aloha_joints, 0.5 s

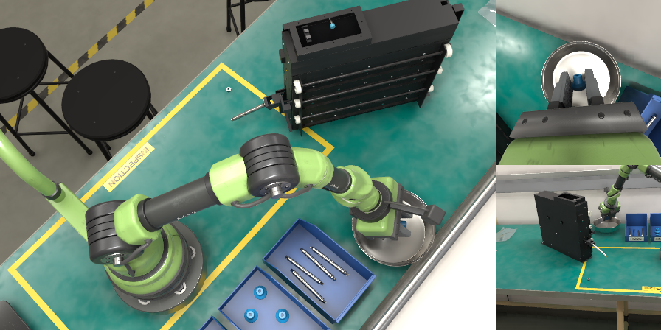R joints 35 60 91 -101 16 -66, 343 -287 74, 28 -48 -83, -86 -51 0, 24. Camera 40 -310 974, 22 31 -93, 67 -73 -9
[0.603, 1.043, 1.584, -1.763, 0.275, -1.144, 0.25]

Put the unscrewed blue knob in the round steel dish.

[0.597, 1.115, 1.549, -1.911, 0.289, -0.994, 0.19]
